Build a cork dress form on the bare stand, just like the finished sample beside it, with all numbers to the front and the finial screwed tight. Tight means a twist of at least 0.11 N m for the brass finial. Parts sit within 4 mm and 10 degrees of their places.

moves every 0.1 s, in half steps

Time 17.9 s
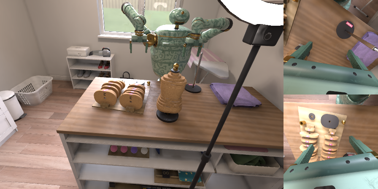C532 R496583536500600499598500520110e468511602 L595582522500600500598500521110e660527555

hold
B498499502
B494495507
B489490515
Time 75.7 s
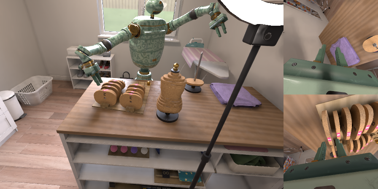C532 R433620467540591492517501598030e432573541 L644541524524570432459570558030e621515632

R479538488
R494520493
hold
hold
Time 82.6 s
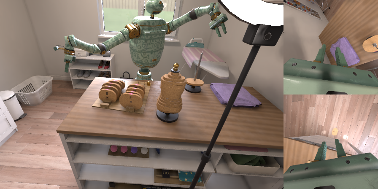C532 R361614503469594483461504592028e415588568 L644541524524570432459570558030e621515632

R398514546501486527500
R411510541501488522500
R444506525500494515500
R480502511500498509503
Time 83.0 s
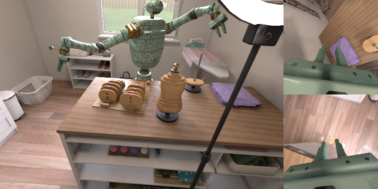C532 R346616510459589481455498589030e412587574 L644541524524570432459570558030e621515632

hold
hold
hold
hold
hold
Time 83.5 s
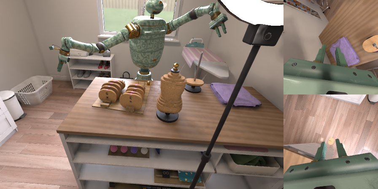C532 R346616510458589481455498589031e412587575 L644541524524570432459570558030e621515632

B498498500
B496496501
B494494501
B493492501
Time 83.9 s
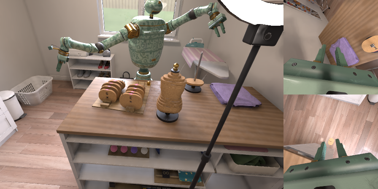C532 R343616510458589481455497589031e410587575 L642541524524570432459570558030e619515632

B491490502
B489488502
B487486502
B485484503
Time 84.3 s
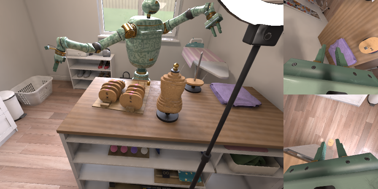C532 R337616509458589481454497589031e403587575 L635541525524570433459570558030e613515633

B483482503
B481480503
B480478503
B478477504
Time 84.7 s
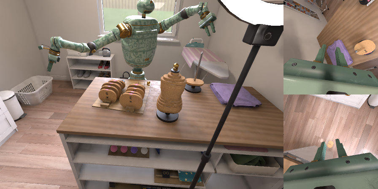C532 R326616509458589480453498588031e393587575 L625541528525570433458570557030e601515635

B477476504
B476474504
B475472504
B473471505
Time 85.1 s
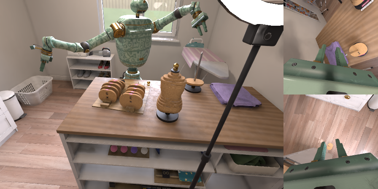C532 R313616507458589480452497588031e379587574 L611542530526570433457570557030e587515637

B472470505
B471469505
B470468505
B470467505
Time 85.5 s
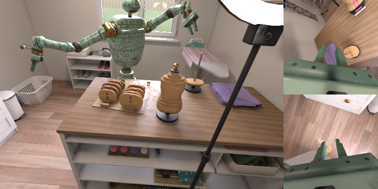C532 R297616506459589479451498587031e362587574 L594541533527570433457570556030e569515640

B469466505
B468466506
B468466506
B468465505
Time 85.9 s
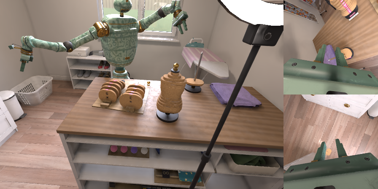C532 R279616504459589478449498586031e343587573 L577541536528570434456570555030e549515642

B468465505
B468465506
B467465506
B467465505
